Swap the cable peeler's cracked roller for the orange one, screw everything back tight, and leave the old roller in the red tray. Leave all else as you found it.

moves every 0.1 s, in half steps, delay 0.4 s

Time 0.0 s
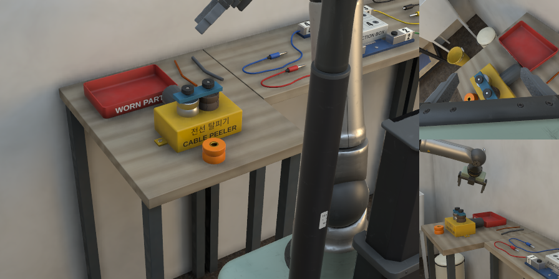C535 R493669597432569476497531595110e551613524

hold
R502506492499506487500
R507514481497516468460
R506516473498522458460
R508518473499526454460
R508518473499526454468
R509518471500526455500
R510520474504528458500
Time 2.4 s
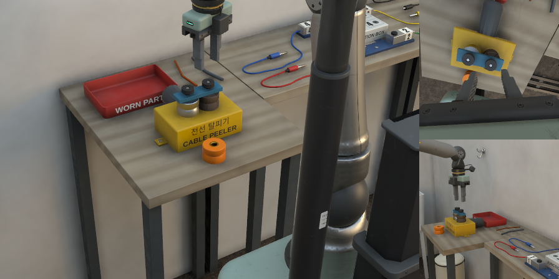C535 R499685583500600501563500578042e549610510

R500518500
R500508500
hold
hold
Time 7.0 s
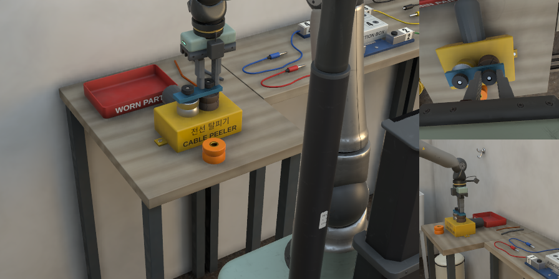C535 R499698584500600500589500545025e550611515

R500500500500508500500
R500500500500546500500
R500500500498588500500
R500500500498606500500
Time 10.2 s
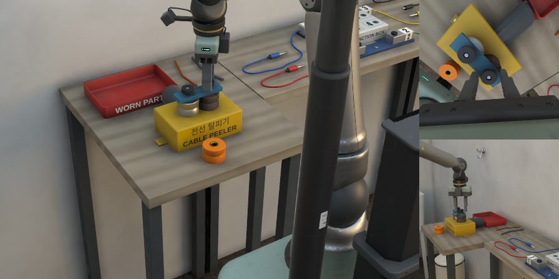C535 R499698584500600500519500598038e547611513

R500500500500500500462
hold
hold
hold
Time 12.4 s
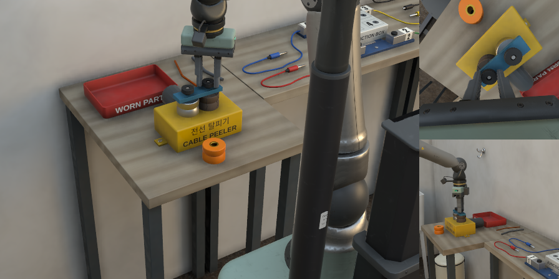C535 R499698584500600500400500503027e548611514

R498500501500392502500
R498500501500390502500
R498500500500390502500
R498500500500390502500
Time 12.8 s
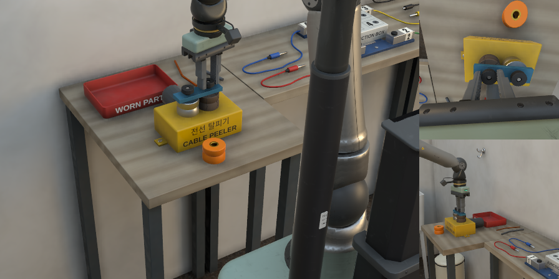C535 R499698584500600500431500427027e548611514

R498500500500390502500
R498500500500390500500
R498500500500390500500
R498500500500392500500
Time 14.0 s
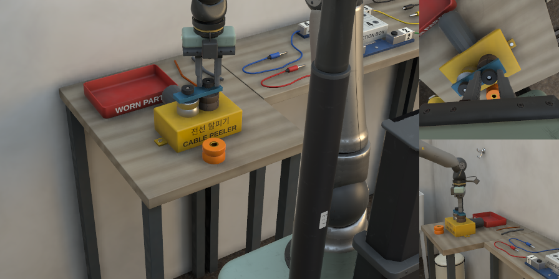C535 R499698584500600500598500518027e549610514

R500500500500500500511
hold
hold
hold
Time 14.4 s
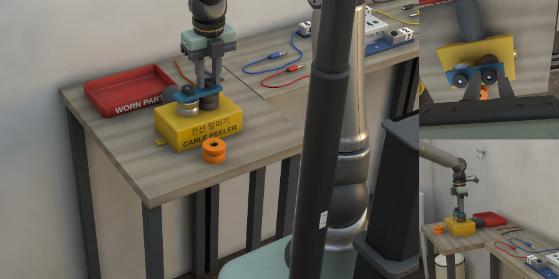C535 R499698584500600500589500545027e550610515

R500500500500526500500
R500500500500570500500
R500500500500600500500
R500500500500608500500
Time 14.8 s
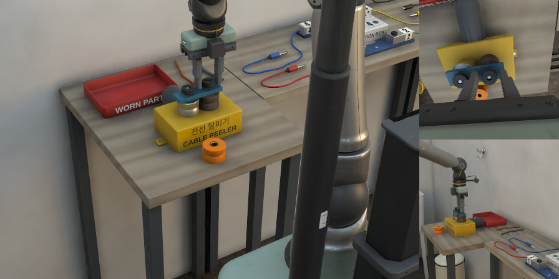C535 R499698584500600500589500545038e550610515

R500500500500608500500
R500500500500610500500
R500500500500610500500
R500500500500608500500
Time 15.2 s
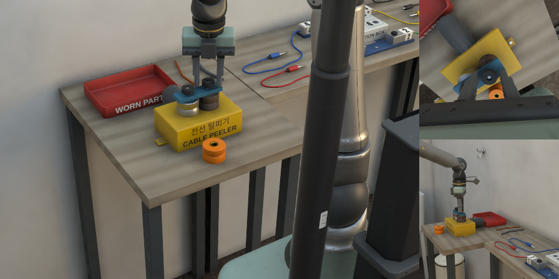C535 R499698584500600500600500491038e550610515

R500500500500610500500
R498500500500610500500
R500500500500608500500
R500500500498610500500
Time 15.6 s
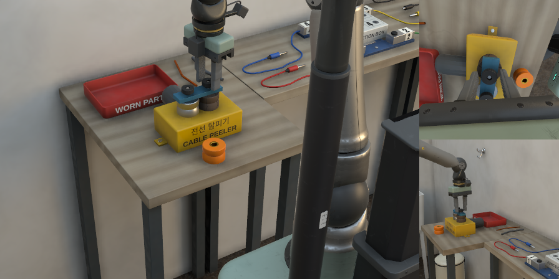C535 R499698584500600500560500420038e550610514

R500500500500610502500
R500502500500610500500
R500500498500610500500
R500500500500610500500
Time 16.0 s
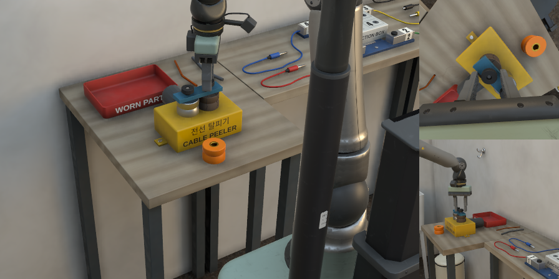C535 R499698584500600500481500402038e549610514

R500500500500608500500
R500500502500608500500
R500500500500610500500
R500500500500610500500
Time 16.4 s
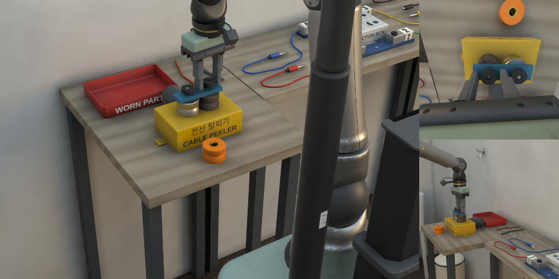C535 R499698584500600500414500449038e549610514

R500500500500610500500
R500500500500610500500
R500500500500610500500
R500500500500610500500
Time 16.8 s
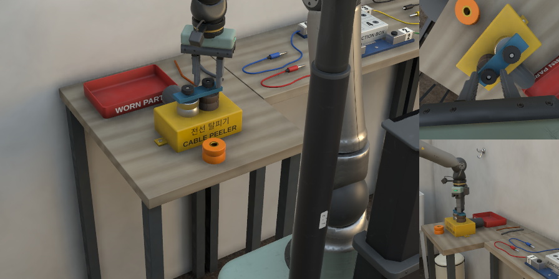C535 R499698584500600500408500539038e548610514

R500500500500608500500
R500500500500608500500
R500500500500586500500
R500500500500540500500
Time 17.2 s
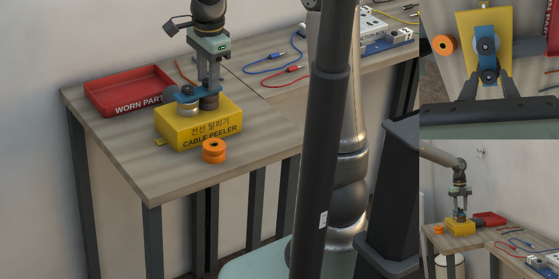C535 R499698584500600500458500591038e548610513

hold
hold
R500500500500500500462
hold
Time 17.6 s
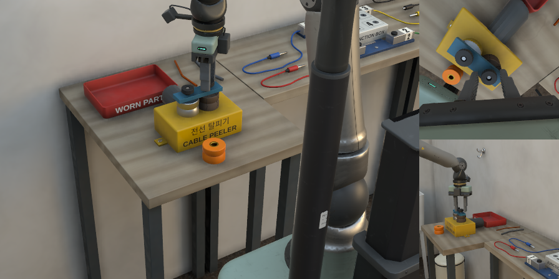C535 R499698584500600500526500597038e547610513

R500500500
hold
hold
hold
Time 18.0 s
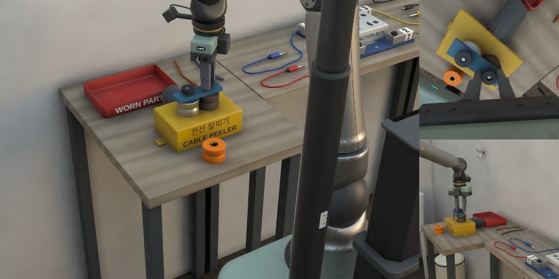C535 R499698584500600500526500596027e547610513

R500500500500454500500
R500500500500408500500
R500500500500392500500
R500500500500390502500
R500498500500390502500
R500498500500390500500
R500498500500390500500
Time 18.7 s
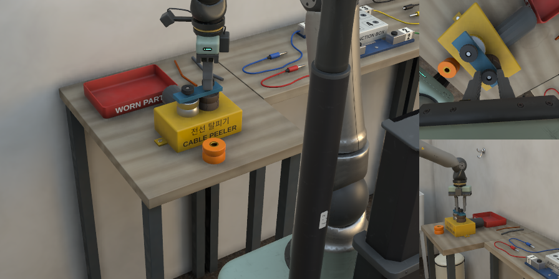C535 R499698584500600500492500600027e547610513

R500498502500390500500
R500498502500390500500
R500498502500390500500
R500498502500390500500
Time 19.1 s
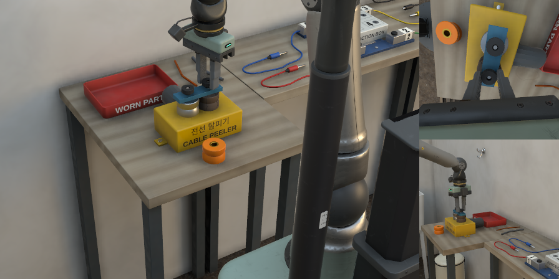C535 R499698584500600500421500561027e548610513

R500498502500390500500
R500498502500392500500
R498496501500392502500
R498496501500390502500
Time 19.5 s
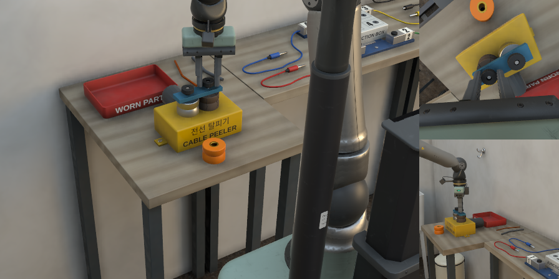C535 R499698584500600500402500482027e548610514

R498496501500390500500
R498496501500390500500
R498496500500390502500
R498496500500390502500
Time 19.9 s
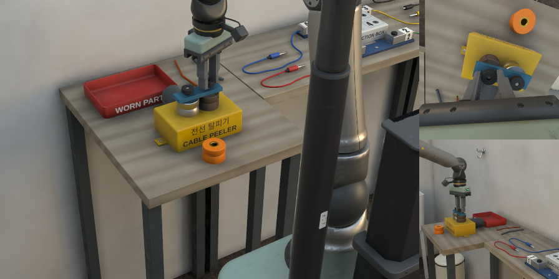C535 R499698584500600500447500415027e549610514

R498496500500390500500
R498496500500390500500
R498496500500390500500
R498496500500390500500
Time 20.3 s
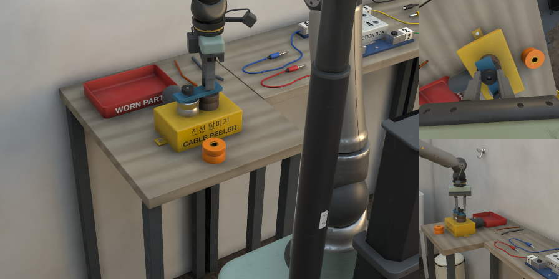C535 R499698584500600500538500408027e549610514

R498494500500390500500
R498494500500392500500
R500494500500398500500
R500494500500436500500
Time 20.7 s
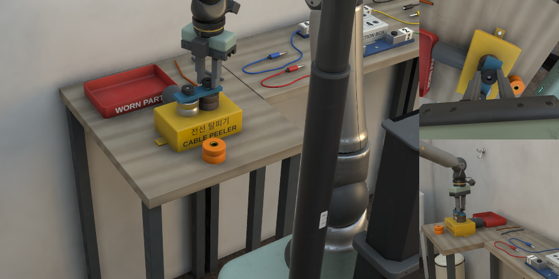C535 R499698584500600500590500457027e549610514

hold
R500494500500496500500
hold
hold
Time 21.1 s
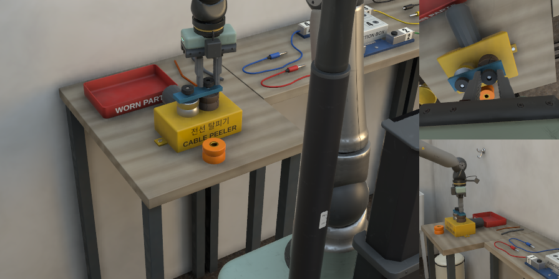C535 R499698584500600500593500536027e550610514

R500494500500502500511
hold
hold
hold
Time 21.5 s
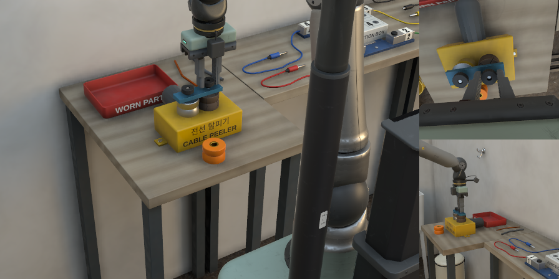C535 R499698584500600500589500545027e550610514

R500502498498506500500
R500502498500546500500
R500502500500588500500
R500500500500606500500
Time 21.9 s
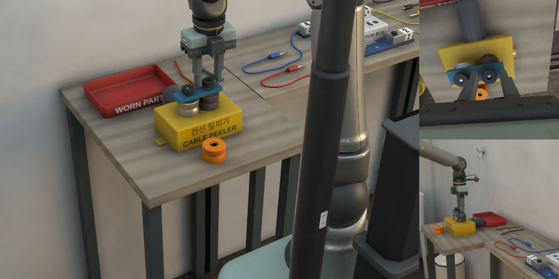C535 R499697584500600500590500544038e550610514

R500500500500608500500
R500500500500610500500
R500502500500610500500
R500502500498608500500
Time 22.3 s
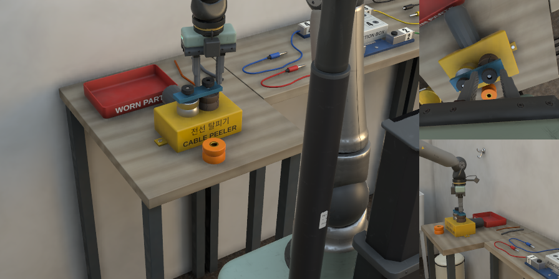C535 R499697584500600500599500511038e550610514

R500500500498610500500
R500500500500610500500
R500500500500610500500
R500500500500610500500
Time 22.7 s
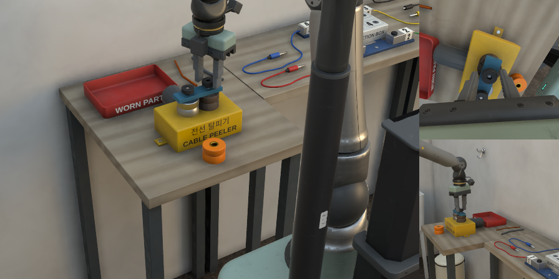C535 R499697584500600500575500434038e549610514

R500502500500608500500
R500500500500608500500
R500500500500610500500
R500500500498610500500
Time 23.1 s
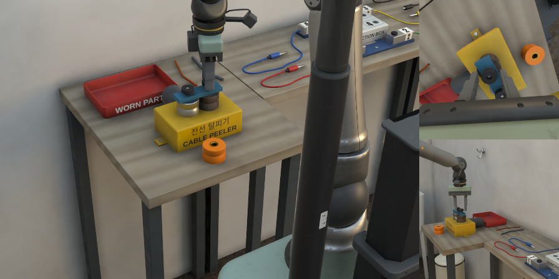C535 R499697584500600500501500400038e549610514

R500500500498610500500
R500502500500610500500
R500502500500608500500
R500500500500608500500
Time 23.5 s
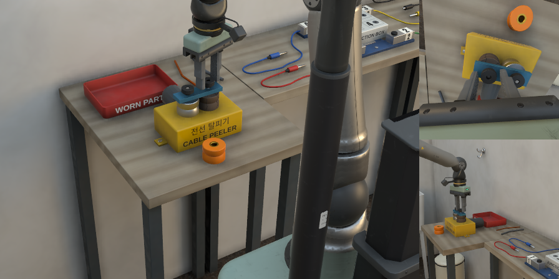C535 R499698584500600500427500432038e548610513

R500500500500610500500
R500500500500610500500
R500500500500610500500
R500500500500610500500
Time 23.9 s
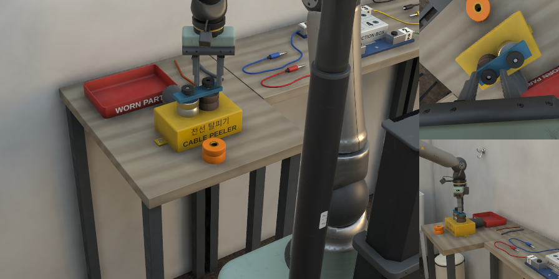C535 R499698584500600500400500509038e548610513

R500500500500608500500
R500500500500608500500
R500500500500602500500
R500500500500564500500
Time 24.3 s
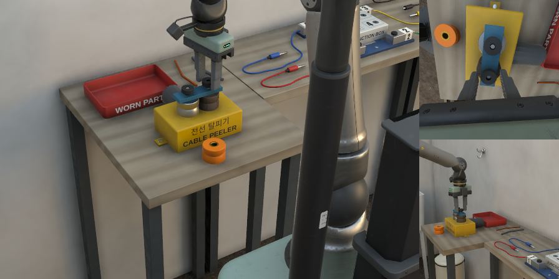C535 R499698584500600500440500580038e548610513

R500500500500522500500
hold
R500500500500500500462
hold
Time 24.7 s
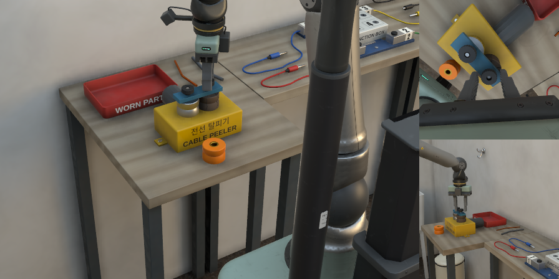C535 R499698584500600500517500599038e547610513

hold
hold
hold
hold
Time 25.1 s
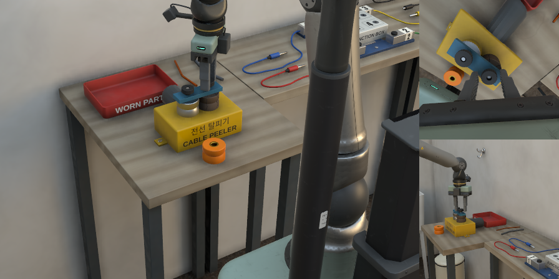C535 R499698584500600500527500596027e547610513

R500500500500452500500
R500500500500406500500
R500500500500392500500
R500500500500392500500
R500498500500390500500
R500498500500390500500
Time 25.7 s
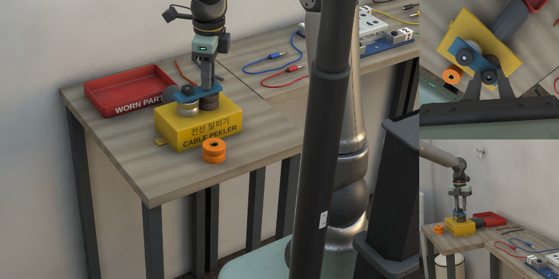C535 R499698584500600500512500599026e547610513

R500498500500390500500
R500498500500390500500
R500498502500390500500
R500498502500390500500
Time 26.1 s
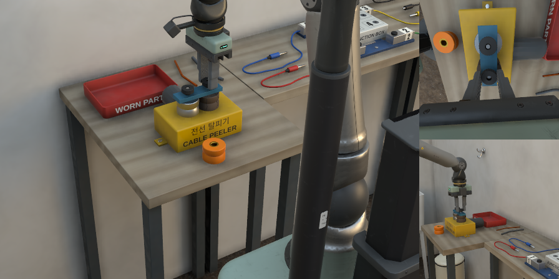C535 R499698584500600500435500576026e548610513

R500498502500390500500
R500498502500390500500
R500498502500392500500
R498496501500390500500
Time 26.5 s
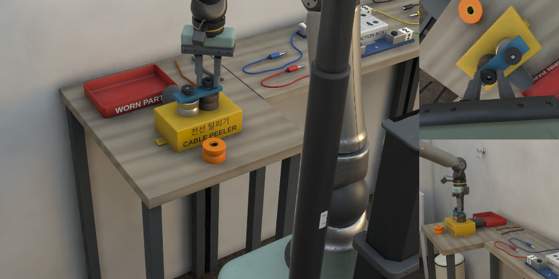C535 R499698584500600500400500503026e548610513

R498496501500390500500
R498496501500390502500
R498496500500390502500
R498496500500390500500
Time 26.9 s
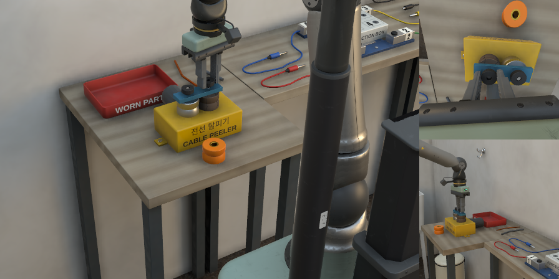C535 R499698584500600500431500428026e548610513

R498496500500390500500
R498496500500390502500
R498496500500390500500
R498496500500392500500
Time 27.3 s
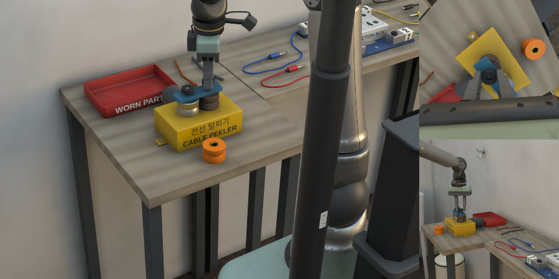C535 R499698584500600500518500402026e549610514

R498496500500392500500
R498494500500390500500e509500504
R498494500500390500500
R500494500500398500500
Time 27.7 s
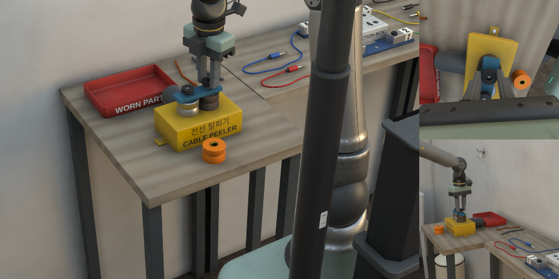C535 R499698584500600500579500439026e549610514

R500500500498436500500
hold
hold
hold
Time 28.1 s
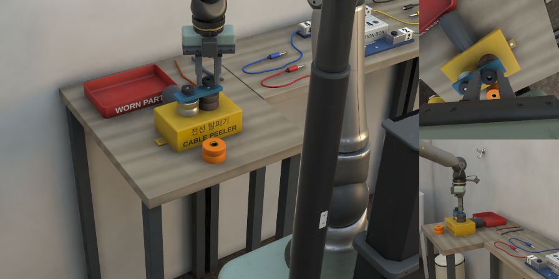C535 R499697584500600501596500527026e550610515

R500484500
R505468497500506500500
R531466491502542500500
R557476485500582500500
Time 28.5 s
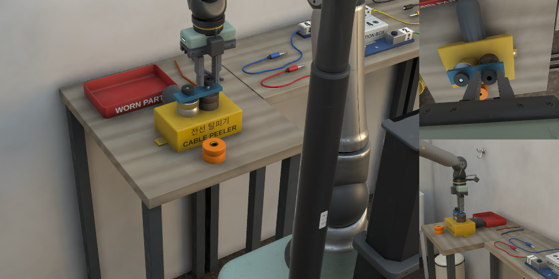C535 R499697584500600500589500545026e550610515

R573502480500598500500
R579532480498600500500
R577552479500600500500
R568562481500600498500
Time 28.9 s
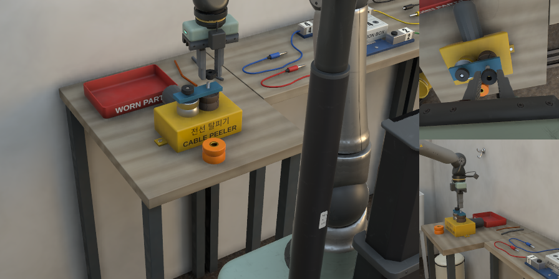C535 R502692583500600500595500532026e552610511

R555572484500600500500
R544578488500598500500
R527578492500590500500
R514572495500576500500
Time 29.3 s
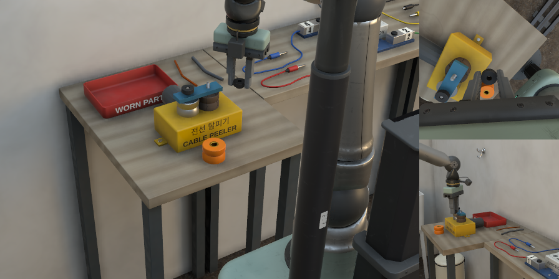C535 R519697579499600500590500457026e555609501

R507560497498546500500
R502546500
R498530501500502500500
R498518500
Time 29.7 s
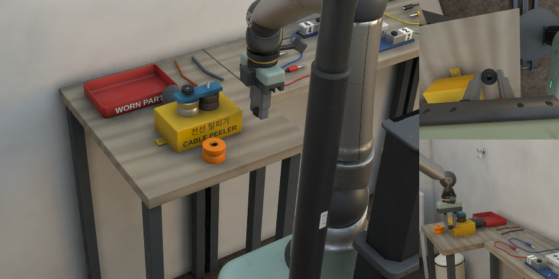C535 R528714576499600500539500408026e555609503

R500508498
R500504500500500500516
hold
hold
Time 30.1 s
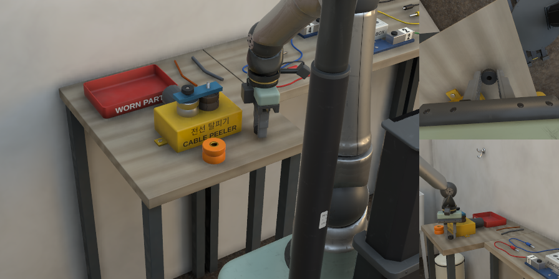C535 R529725576500600499519500402026e554609510

hold
hold
hold
R500478500
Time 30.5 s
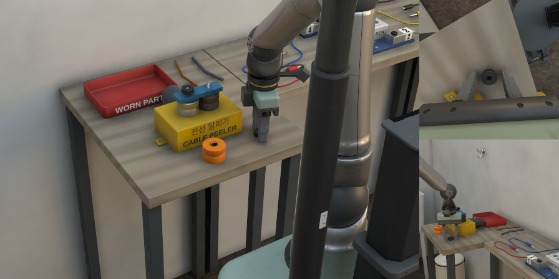C535 R529726576500600500519500402042e554610511

R500456500500506500500
R494446501500542500500
R485446501500580500500
R477448501500598500500
R469450501500600500500
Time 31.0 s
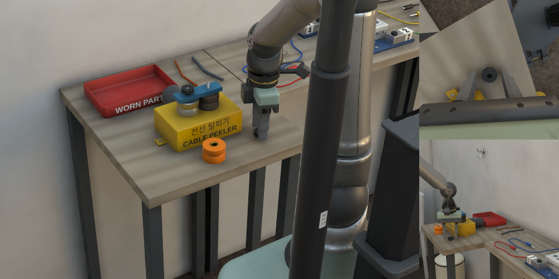C535 R529722576500600500518500402042e554609509

R463454501498600500500
R459456500498600500500
R458458502500600500500
R458458502500600500500
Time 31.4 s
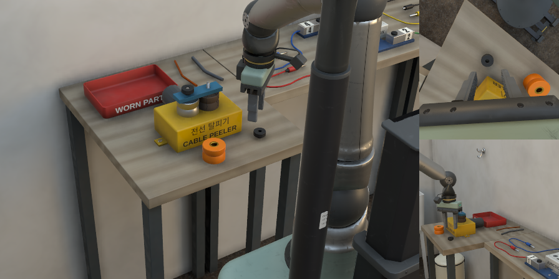C535 R525711576500600500459500409042e555609502

R458458502500600500500
R458458502500602500500
R457458500500602500500
R457458500500600502500
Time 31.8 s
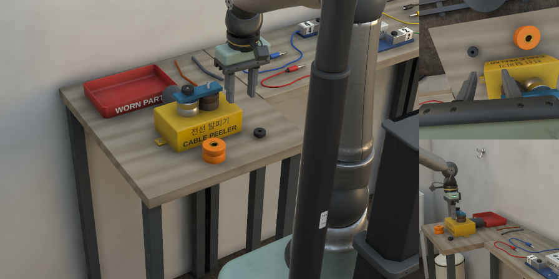C535 R516701576500600500408500462042e555609501

R456458502500600502500
R454462503500600500500
R450468503500600500500
R449476500500602500500
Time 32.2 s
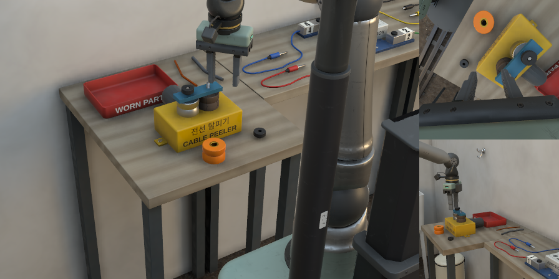C535 R506691576500600500407500537042e554609503

R452500501500602500500
R458524504500600502500
R473544502500600502500
R488554499500594500500
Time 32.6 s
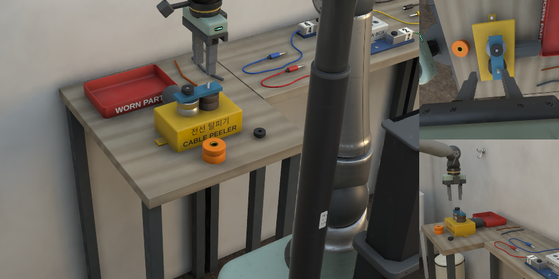C535 R496683577500600500459500591042e552609506

R496552499500558500500
R498546500e500504516
R500532500
R501518502502500500460
